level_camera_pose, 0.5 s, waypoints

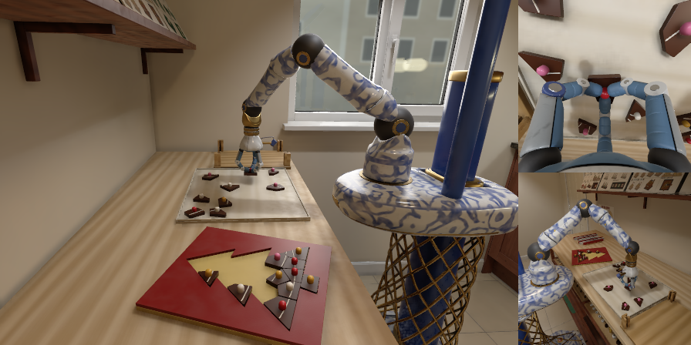R -26 388 1162, -1 100 -1, -32 -1 -95, 10, tips 0 -12 132, 12 7 132, -11 7 132. Base. Camera 435, 1 32 95, 100 -2 0
R494597540499600499468499405010t500500500i500500500m500500500 B500500500

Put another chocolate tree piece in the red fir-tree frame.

R488592509500600499424500436000t500503499i495497497m504496498
